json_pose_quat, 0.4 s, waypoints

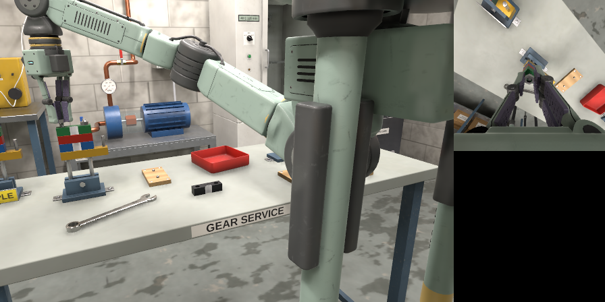R 734 359 209, 0 0 -100, 54 -84 0, 16. Base. Camera -121 381 336, 84 -46 -29, -49 -87 -2
{"arm": {"position": [0.734, 0.359, 0.209], "rotation": [0.001, 0.959, 0.283, -0.002], "gripper": 0.016}, "base": [0.000, 0.000, 0.000]}

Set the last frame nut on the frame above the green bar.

{"arm": {"position": [0.735, 0.359, 0.202], "gripper": 0.000}}
